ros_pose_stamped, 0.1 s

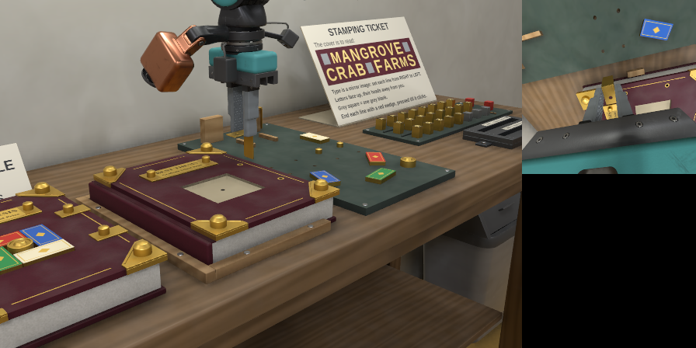R 752 97 83, 1 -1 -100, -100 2 -1, 22. Base. Camera 78 704 315, 68 -65 -32, -69 -72 -1
pose: {position: {x: 0.7524, y: 0.0967, z: 0.0828}, orientation: {x: 0.700, y: -0.715, z: 0.005, w: 0.000}}
gripper: {position: 0.0215}
base: {forward: 0.0000, left: 0.0000, turn_left: 0.000}

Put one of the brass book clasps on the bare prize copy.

pose: {position: {x: 0.7245, y: 0.1116, z: 0.0684}, orientation: {x: 0.699, y: -0.715, z: 0.002, w: 0.000}}
gripper: {position: 0.0170}
base: {forward: -0.0002, left: 0.0000, turn_left: 0.000}
